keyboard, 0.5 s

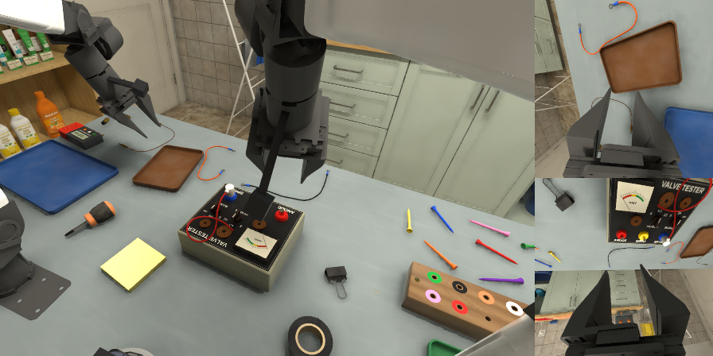R 31 260 328, 5 89 46, -99 -1 14, 49. L -261 334 586, 34 92 18, -62 36 -69, 37. Camera 441, 1 63 78, 100 -2 0

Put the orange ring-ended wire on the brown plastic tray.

L> d59 f21 w39 i20 e35 j20 x12
